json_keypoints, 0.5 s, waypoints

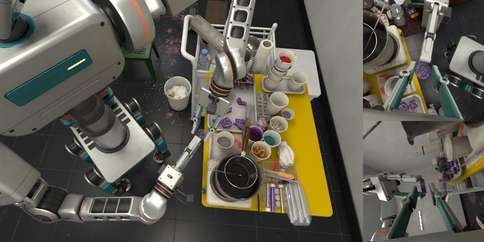R 435 230 154, -26 96 5, -1 5 -100, 30. L 425 267 177, 13 -45 -88, -96 -26 0, 39. Camera 603 50 871, -34 25 -91, 65 76 -3
{"right": {"points": [466.6, 114.3, 147.9, 435.7, 228.9, 178.8, 435.2, 231.2, 128.4]}, "left": {"points": [409.4, 321.8, 282.5, 396.1, 259.4, 176.6, 453.0, 275.0, 176.8]}}

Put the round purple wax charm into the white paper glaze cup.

{"right": {"points": [463.6, 126.3, 149.2, 432.5, 241.4, 169.0, 432.2, 242.7, 140.6]}, "left": {"points": [409.4, 321.9, 282.4, 398.4, 260.2, 176.6, 450.7, 274.5, 176.7]}}
